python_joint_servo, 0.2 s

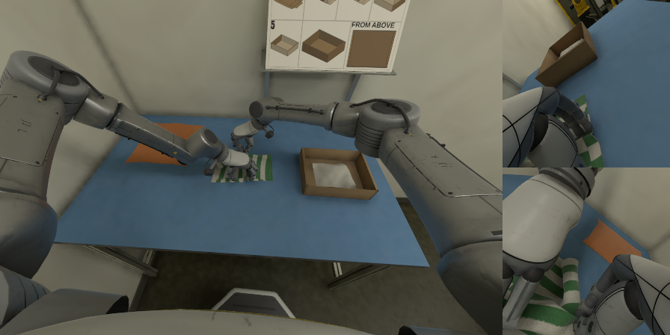R joints 80 21 -84 67 112 -44 -42, 686 94 847, 0 2 -100, -1 100 2, 0, tips 16 37 134, 21 50 134, 5 48 134, -11 52 131. L joints 85 50 -124 101 -12 2 89, 572 82 817, 6 -1 -100, -24 97 -3, 51, tips 13 -17 134, 25 -84 135, 7 -85 135, -11 -85 131. Torso joints 719. Base. Head 5 50. Camera 133 8 1413, 64 5 -77, 9 -100 0
right.servo_j([1.398, 0.373, -1.468, 1.173, 1.959, -0.770, -0.741])
right.gripper.move(0.000)
right.move_thumb(0.016, 0.037, 0.134)
right.move_index(0.021, 0.050, 0.134)
right.move_middle(0.005, 0.048, 0.134)
right.move_ring(-0.011, 0.052, 0.131)
left.servo_j([1.492, 0.867, -2.164, 1.756, -0.210, 0.039, 1.557])
left.gripper.move(0.051)
left.move_thumb(0.013, -0.017, 0.134)
left.move_index(0.025, -0.084, 0.135)
left.move_middle(0.007, -0.085, 0.135)
left.move_ring(-0.011, -0.085, 0.131)
torso.move(0.719)
base.move(0.000, 0.000, 0.000)
head.move(0.086, 0.871)

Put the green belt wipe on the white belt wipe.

right.servo_j([1.398, 0.372, -1.467, 1.171, 1.959, -0.772, -0.742])
right.move_thumb(0.018, 0.058, 0.126)
right.move_index(0.021, 0.039, 0.130)
right.move_middle(0.005, 0.044, 0.132)
left.servo_j([1.488, 0.860, -2.164, 1.750, -0.208, 0.039, 1.556])
left.gripper.move(0.032)
left.move_thumb(0.014, -0.022, 0.134)
left.move_index(0.025, -0.079, 0.135)
left.move_middle(0.007, -0.080, 0.135)
left.move_ring(-0.011, -0.080, 0.131)
